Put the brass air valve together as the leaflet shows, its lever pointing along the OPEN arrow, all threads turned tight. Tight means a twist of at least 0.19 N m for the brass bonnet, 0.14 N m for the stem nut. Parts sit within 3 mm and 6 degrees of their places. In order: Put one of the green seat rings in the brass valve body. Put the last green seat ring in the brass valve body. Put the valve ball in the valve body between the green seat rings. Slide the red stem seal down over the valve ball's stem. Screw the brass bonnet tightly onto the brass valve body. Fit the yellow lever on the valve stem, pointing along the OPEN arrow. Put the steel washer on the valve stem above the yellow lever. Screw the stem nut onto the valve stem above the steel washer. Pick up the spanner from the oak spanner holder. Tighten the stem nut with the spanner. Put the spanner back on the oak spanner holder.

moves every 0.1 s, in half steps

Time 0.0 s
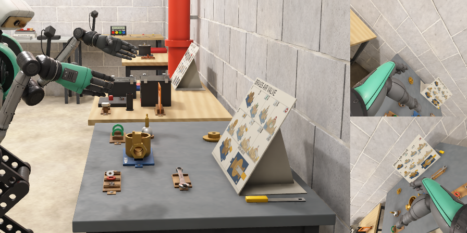C512 R439563681528521594591526467096t515488623i521606624m504606625r487607622l472604602e360620654 L446555845549513414418473449096t515512623i521394624m504394625r487393622l472396602e344605864

hold
B500498500
B499492501
B498483501
B497475502
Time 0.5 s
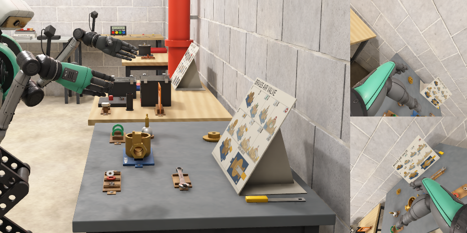C512 R439562677528521594591526467096t515488623i521606624m504606625r487607622l472604602e361620650 L446555842549513414418473449096t515512623i521394624m504394625r487393622l472396602e345605861

B496468502
B496461503
B495455503
B495451504
B494447504
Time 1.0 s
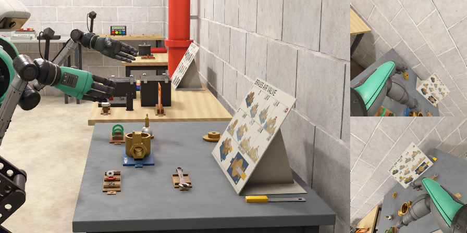C512 R443563655527521594591526468096t515488623i521606624m504606625r487607622l472604602e364620629 L448555819550513415419473448096t515512623i521394624m504394625r487393622l472396602e346605839

B494444504
B494443504
B494444504
B494446504
B495448504
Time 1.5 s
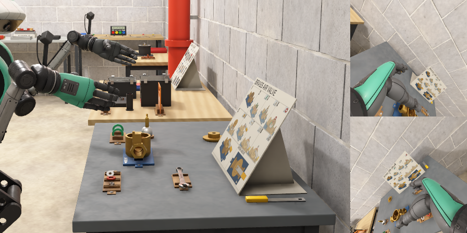C512 R448563626525521595592526470096t515488623i521606624m504606625r487607622l472604602e370620599 L450555790552513415420473447096t515512623i521394624m504394625r487393622l472396602e348605809

L499500503 B495452503
B495457503
B496463503
B497470502
B497478501
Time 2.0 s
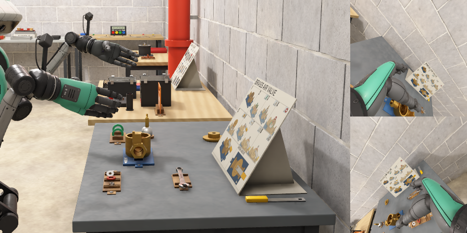C512 R452563606524521595592526471096t515488623i521606624m504606625r487607622l472604602e374620578 L452554771552513416420474446096t515512623i521394624m504394625r487393622l472396602e350605787

B498486501
B499494501
hold
hold
R499498503
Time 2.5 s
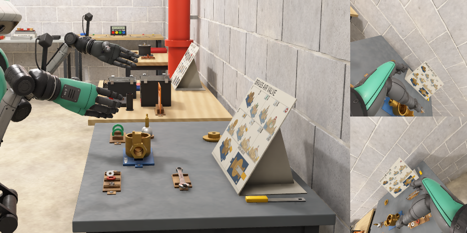C512 R452563605524521595592526471096t515488623i521606624m504606625r487607622l472604602e374620574 L452555770553513416420473446096t515512623i521394624m504394625r487393622l472396602e350605784

hold
hold
hold
hold
hold
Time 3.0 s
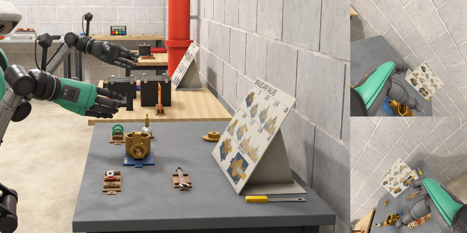C512 R452563605524521595592526471096t515488623i521606624m504606625r487607622l472604602e374620574 L452555769553513416420473446096t515512623i521394624m504394625r487393622l472396602e350605784

R499498503502500499500
R499492507507496501500
R498484516514494503500e502496495
R498474525522490506500e501492491
R494464533532486508500e502492490
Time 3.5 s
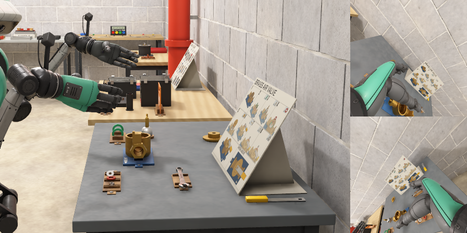C512 R451558609518509598593532480096t515488623i521606624m504606625r487607622l472604602e375620573 L452554769553513416420473446096t515512623i521394624m504394625r487393622l472396602e350605784

R492454538540482511500e505492491
R491448539548478516500e506492489
R489440540555474522500e507488486
R485434537561468530500e507488486
R485428530568464541500e509484485
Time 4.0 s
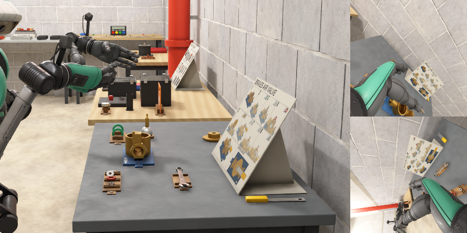C512 R447540620498462592583551523096t515488623i521606624m504606625r487607622l472604602e377616570 L452555769553513416420473446096t515512623i521394624m504394625r487393622l472396602e350605784

R490426522571460550500e509484485
R498426512575456559500e508482483
R509426501578450571500e510480483
R524434490579446582500e510480483
R540446483578442591500e510478483
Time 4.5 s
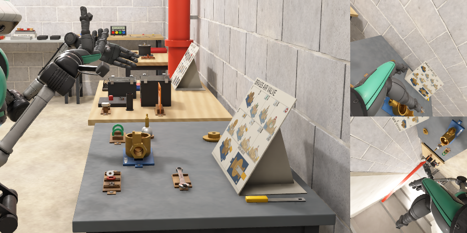C512 R450519619512411544522546586096t515488623i521606624m504606625r487607622l472604602e379611565 L452555769553513416420473446096t515512623i521394624m504394625r487393622l472396602e350605784

R559462479577438598500e510476483
R576482478577434604500e510476483
R588502482578432610500e511476485
R596524489578430615500e511476485
R598542501576432617500
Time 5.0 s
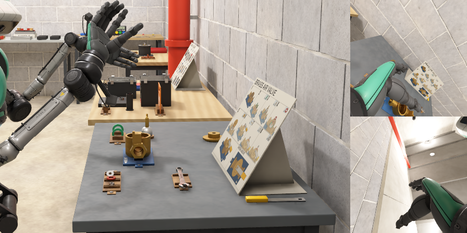C512 R472518614574434514459471587096t515488623i521606624m504606625r487607622l472604602e383604560 L452555769553513416420473446096t515512623i521394624m504394625r487393622l472396602e350605784

R597558513575436618500
R589572525572444617500
R575584533569454616500
R560594538564464614500
R544600538561472611500e512468488
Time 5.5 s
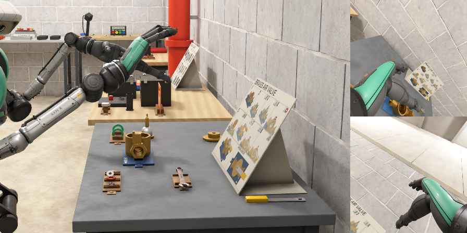C512 R496545622587524544516404521096t515488623i521606624m504606625r487607622l472604602e387595556 L452555769553513416420473446096t515512623i521394624m504394625r487393622l472396602e350605784

R528604536558480606500e510466487
R515602530554488601500
R503600527547494595500e509472492
R495590524539500586500e509472492
R488582518533504577500e508474492
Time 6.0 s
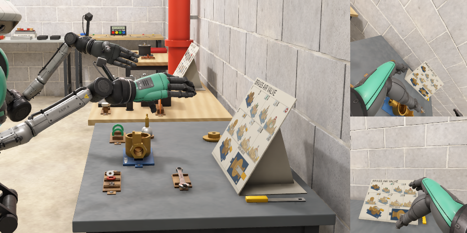C512 R497570630548556567582444489096t515488623i521606624m504606625r487607622l472604602e390588554 L452555769553513416420473446096t515512623i521394624m504394625r487393622l472396602e350605784

R482570514527506567500e506476493
R480560509520508557500e504478494
R481550506516508548500e505482496
R485538504511508536500
R488524503507506525500
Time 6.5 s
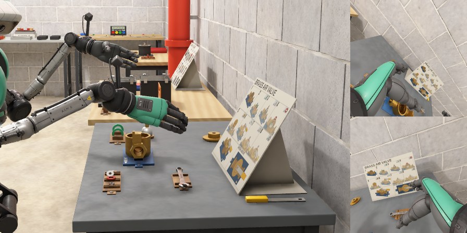C512 R491587633523560577597496475096t515488623i521606624m504606625r487607622l472604602e391583552 L452555769553513416420473446096t515512623i521394624m504394625r487393622l472396602e350605784

R492512501504502514500
R497504499
hold
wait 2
Lm500501500
Li498500500m500515500r500508501l500501501
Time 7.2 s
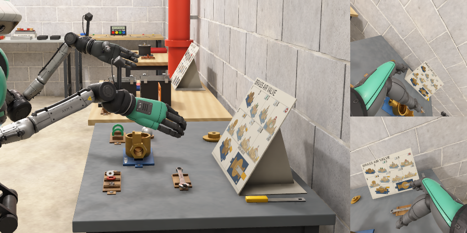C512 R491588633521560577597500474096t515488623i521606624m504606625r487607622l472604602e391583552 L452555769553513416420473446096t515512623i521394624m504395625r487393622l472396602e350605784

Li496500500m500547485r500538496l502520507
Li495500500m501554465r502562471l505552498
Lm502539454r503551451l507561471
Li498500500m502516466r503523453l505538452
Ll502511465
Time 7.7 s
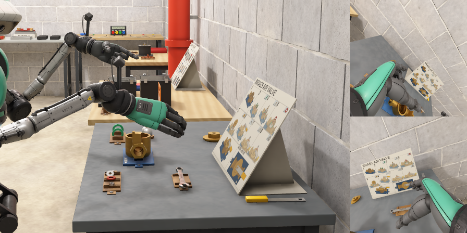C512 R491588633521560577597500474096t515488623i521606624m504606625r487607622l472604602e391583552 L452555769553513416420473446072t515512623i516396624m506455579r490460575l479462576e350605784

Ll500499484
hold
Rm500499500 Lr500500499
Ri498500500m500485500r500492501l500499501 Ll500500499
Ri496500500m500453485r500462496l502480507
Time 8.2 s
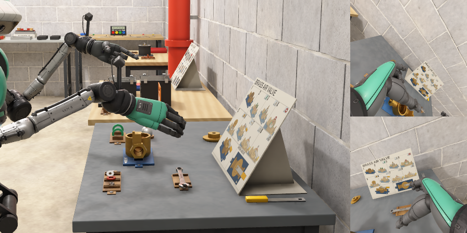C512 R491588633521560577597500474096t515488623i520606624m504595625r487600622l472603603e391583552 L452555769553513416420473446072t515512623i515394624m506457575r490460567l479461560e350605784

Ri495500500m501446465r502438471l505448498
Rm502461454r503449450l507439471
Ri498500500m502484466r503477453l505462452
Rl502489465
Rr500500492l500501484
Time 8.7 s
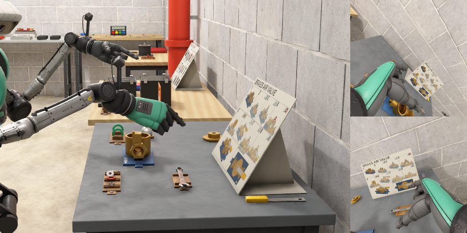C512 R491588633521560577597500474072t515488623i515605624m506543575r490540568l479539563e391583552 L452555769553513416420473446072t515512623i515394624m506457575r490460566l478461560e350605784

hold
R500508500t500505501i500495501r500500499l500500497 L499506503503496501500t500495501i500505501
R500522500t500511502i500489502 L498520505503490503500t500489502i500510502
R500536500501500502500t500512501i500488501 L494536507507482506500t500488501i500512501
R500546500t500511499i500487494 L492548506510476509500t500488500i500513500
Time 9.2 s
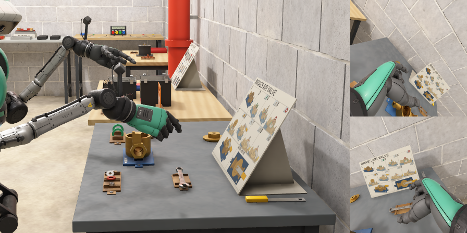C512 R491594633520560577597500474053t515500625i515592625m506543575r490540566l478539560e390585553 L452560771560518422427473437053t515500625i515407626m506457575r490460566l478461560e347607783

R500544500t500510493i500489489 L490558507513470510500t500490500i500511500
R498536501498502501500t500511486i501489483 L489564505515468511500t500489500i500512500
R500522500t501510484i501490488 L489564505515468511500t500488500i500512500
R500510500500500500500t501509489i501491494 L488564503514468512500t500490500i500512500
Ri500497499 L487564501514468512500t500491500i500505500
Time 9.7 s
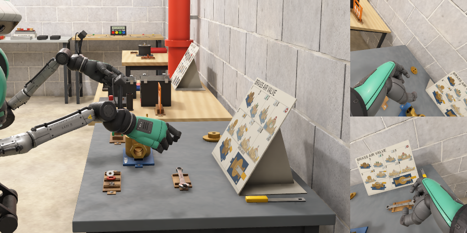C512 R491600633521560577597500474027t517517607i517574608m506543575r490540566l478539560e389589554 L449578773577534446452477416027t515484625i515426626m506457575r490460566l478461560e336612780

Ri500497500 L487564499514468512500t500501500
Ri500499500 L486566497513468510500t500498499i500506499m500500499r500500499l500500499
Rt500503499i501497499m500500498r500500498l501500499 L486566497515468509500t500499500i500503500
Rt500502500i500499500m500500499r500500499l501500500 L486566497515468511500t500495500
Rt500501500i500499500 L483566496514468512500t500497500i500502500e491516480
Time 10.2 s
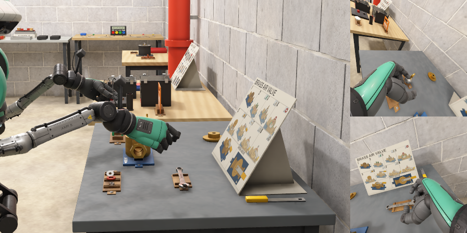C512 R490600633521560577597500474022t516520606i517571607m506543573r490540565l479539559e389589554 L446595774585545473478484404022t515480625i515429625m506457574r490460566l478461559e330618773

Rt500503499i500497499m500500499r500500499l500500499 L482564494514468512500t500492499i500507499m500500498r500500498l501500498e494514481
Rt500500499i500501500m500500501r500500501l500500501 L481564495515468511500t500499500i500499500m500500501r500500501l501500500e499516478
Rt500500501l500500501 L481560495515468511500e503518477
Rt500499501 L481558495513470510500e503518477
L483546496509476507500e503514481
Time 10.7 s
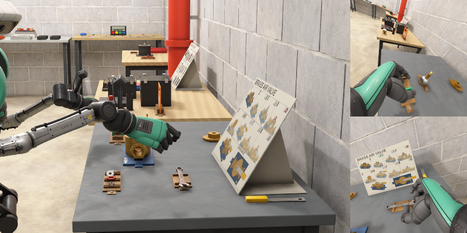C512 R491600633521560577597500474022t516521607i517572607m506543574r490540566l479539560e389589554 L441612774583555505508496400019t515477624i516429625m507457574r490460566l479461559e329622767

L486534497507484506500
L491520499504490505500
L494510501503494503500
hold
hold
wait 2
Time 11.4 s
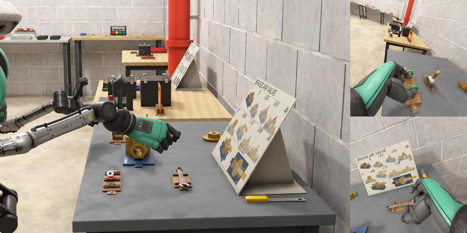C512 R490600633521560577597500474022t516521607i517572607m506543574r490540566l479539560e389589554 L439618774581557514517500402020t515478624i516429625m507457575r490460566l479461559e329624765

L505506502t500495500i500505500
L511514504
L517520504500498500500t500495500i500505500
L521524504t500496500i500505500
L525524507t500496500i500505500
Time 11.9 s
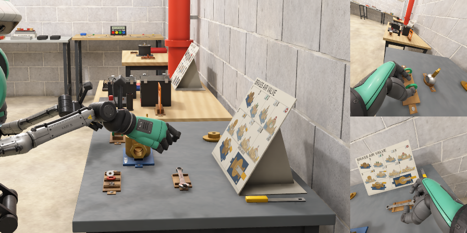C512 R491600633521560577597500474022t516521607i517572607m506543574r490540566l479539560e389589554 L443623775580558515518500402010t515471624i516436626m507457575r490460566l479461559e331625764

L525522507t500496500i500505500
L517512504t499496500i500505500
Lt499496500i500505500
L500500500t500495500i501506500
Lt500495500i501506500
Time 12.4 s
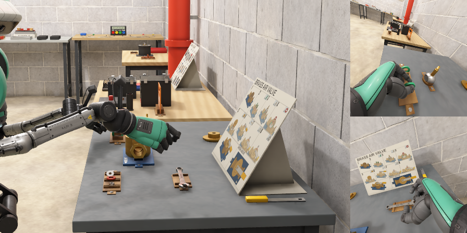C512 R490600633521560577597500474022t516521607i517572607m506543574r490540566l479539560e389589554 L446625775580557515518500402000t515464625i516444626m507457575r490460566l479461559e333626763

Lt500495500i501506500
Lt500499499
Lt501493497i501508497m500500499r500500499
Lt501486495i502513494m500500497r500500497l500500498
Lt502481493i503516492
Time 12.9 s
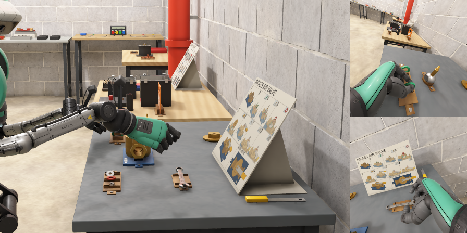C512 R491600633521560577597500474022t516521607i517572607m506543574r490540566l479539560e389589554 L446625776580557515518500402000t515463624i517447625m507457572r490460564l479461558e333626763

L500496500i503515493m500500497r500500497l501500497
L499480498m500500497r500500497e509496507
L503462492t502483494i501516493m500500497l501500498e520496507
L512454471m500500497r500500497l500500498e543502493
L522456445499500503500e563510479
